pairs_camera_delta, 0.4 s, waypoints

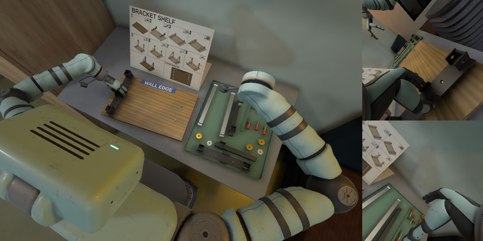R 229 -98 649, 5 38 92, 46 -83 31, 81, tips 13 -10 103, 18 89 104, 3 90 105. L -308 -140 917, 5 35 93, -94 -29 16, 34, tips 12 -13 105, 18 -60 105, 3 -60 105. Base. Camera 833, -5 -38 -92

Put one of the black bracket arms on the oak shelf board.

R: position x=+0 y=+0 z=+0 | L: position x=+1 y=+3 z=+6 rotation rx=-0.5 ry=-0.3 rz=+0.1 grip=-15 thumb thumb_x=+1 thumb_y=-19 thumb_z=-3 index index_x=+0 index_y=+11 index_z=-3 middle middle_x=+0 middle_y=+7 middle_z=-2
